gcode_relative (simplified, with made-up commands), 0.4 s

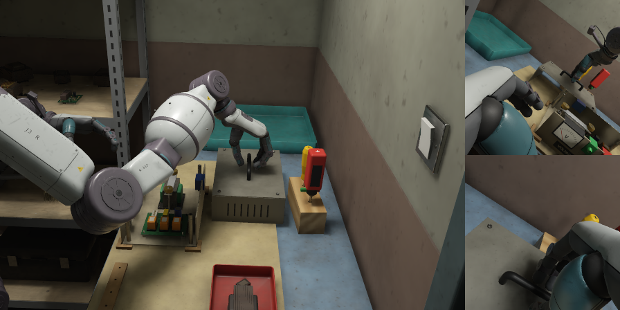R 781 -242 929, 1 0 -100, 82 -57 0, 26, tips 22 35 153, 34 81 155, 9 81 154. L 417 44 936, 7 -92 -39, -100 -7 0, 105, tips 21 5 153, 30 -121 155, 6 -121 154. Base. Camera 76 -1203 1549, 50 74 -45, 84 -54 3

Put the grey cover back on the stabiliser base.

T1 G91 G1 X0.0 Y0.0 Z0.0 A0.0 B0.0 C0.0 S13.3
T1 M100 (thumb) -0.3 5.0 0.0
T1 M100 (index) 0.0 -6.5 0.1
T1 M100 (middle) 0.0 -6.5 0.1
